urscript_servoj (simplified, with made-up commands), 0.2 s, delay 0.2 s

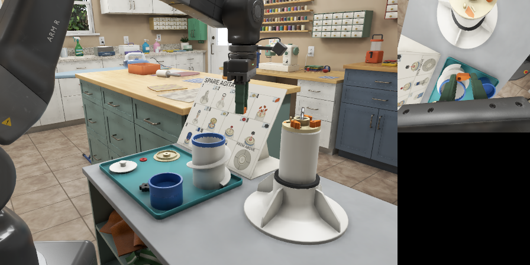R joints 41 41 65 0 74 70, 450 -430 257, 0 1 -100, -93 36 0, 27. Torso joints 453. Base. Camera -296 -319 437, 95 0 -31, -1 -100 -2
servoj([0.7233, 0.7157, 1.1388, 0.0063, 1.2893, 1.2181])
rq_move(192)
set_torso([0.453])
set_base([0.000, 0.000, 0.0000])

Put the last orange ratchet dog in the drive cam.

servoj([0.8617, 0.7765, 0.9841, 0.0019, 1.3807, 1.7497])
rq_move(201)
set_base([0.000, 0.000, 0.0004])
